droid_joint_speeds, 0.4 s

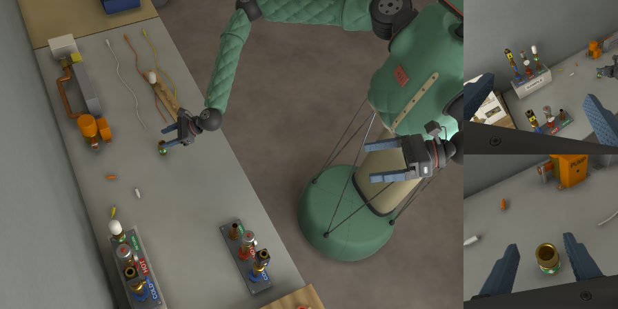R joints 62 51 -86 101 9 -67 -87, 895 -343 107, 79 -29 -54, -34 -94 0, 55. L joints 4 109 24 144 -108 37 33, 567 259 660, 82 -42 -38, -55 -75 -38, 110. Torso joints 778. Base. Camera 1135 554 1523, -27 -44 -86, -90 43 6

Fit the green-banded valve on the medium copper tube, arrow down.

[-0.01, 0.00, 0.00, -0.01, -0.03, 0.00, 0.03, 0.50, 0.00, 0.00, 0.00, 0.00, 0.00, 0.00, 0.00, 0.00, 0.000, 0.000, 0.000, 0.000]
